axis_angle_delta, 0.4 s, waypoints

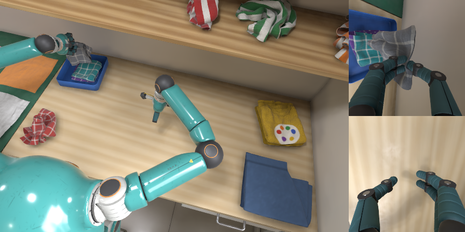R 509 -243 916, 3 15 -99, 100 5 4, 40, tips 0 -29 146, 12 28 147, -12 28 147. L 732 243 1000, 75 8 -66, 66 6 75, 0, tips 0 8 143, 12 -7 144, -12 -9 144. Base. Camera -57 -412 1842, 53 8 -84, 24 -97 6

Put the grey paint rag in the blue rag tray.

right position: 0.0 0.0 0.1; gripper: 4.0; thumb: 0.0 0.0 0.0; index: 0.0 0.0 0.0; middle: 0.0 0.0 0.0
left position: 5.9 0.6 -2.4; rotation: -0.59 0.72 -0.38 0.3; thumb: 0.0 -2.2 -1.3; index: 0.0 1.7 -0.9; middle: 0.0 1.8 -0.8
base: 0.0 0.0 0.0
